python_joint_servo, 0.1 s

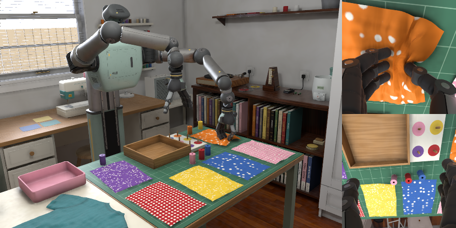R joints 117 1 -116 80 -69 31 78, 559 22 245, 0 0 -100, 0 100 0, 126, tips 0 -75 145, 23 74 147, 0 74 147, -23 74 147. L joints 90 34 -122 65 -62 13 -55, 619 339 17, -1 0 -100, 100 1 -1, 23, tips 0 18 143, 23 -21 146, 0 -23 146, -23 -21 146. Torso joints 753. Base. Camera 1640 -982 624, -72 64 -27, 67 74 -4
right.servo_j([2.047, 0.013, -2.029, 1.392, -1.213, 0.544, 1.367])
right.gripper.move(0.126)
right.move_thumb(0.000, -0.075, 0.145)
right.move_index(0.023, 0.074, 0.147)
right.move_middle(0.000, 0.074, 0.147)
right.move_ring(-0.023, 0.074, 0.147)
left.servo_j([1.579, 0.600, -2.125, 1.139, -1.074, 0.233, -0.966])
left.gripper.move(0.023)
left.move_thumb(0.000, 0.018, 0.143)
left.move_index(0.023, -0.021, 0.146)
left.move_middle(0.000, -0.023, 0.146)
left.move_ring(-0.023, -0.021, 0.146)
torso.move(0.753)
base.move(0.000, 0.000, 0.000)

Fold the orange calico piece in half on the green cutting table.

right.servo_j([2.047, 0.013, -2.029, 1.391, -1.213, 0.545, 1.367])
left.servo_j([1.577, 0.601, -2.125, 1.139, -1.070, 0.230, -0.966])
left.gripper.move(0.000)
left.move_thumb(0.000, 0.004, 0.138)
left.move_index(0.023, -0.013, 0.144)
left.move_middle(0.000, -0.013, 0.144)
left.move_ring(-0.023, -0.013, 0.144)
